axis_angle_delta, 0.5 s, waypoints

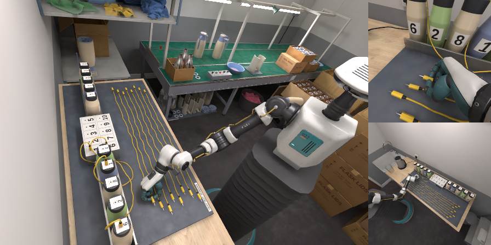R 594 -331 24, 16 46 -87, 94 -34 0, 0, tips 19 36 105, 19 56 107, 7 44 64, -10 41 57, -21 40 52. Base. Camera 874 -113 870, -62 -39 -68, -68 71 21

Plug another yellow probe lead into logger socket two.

position: 0.1 -1.0 5.6; rotation: -0.80 -0.32 0.52 23.0; thumb: -0.1 0.6 -0.2; index: 0.1 -0.6 -0.2; middle: 0.0 0.0 -0.1; ring: 0.0 0.2 -0.1; little: 0.0 0.0 0.0
base: 0.0 0.0 0.0
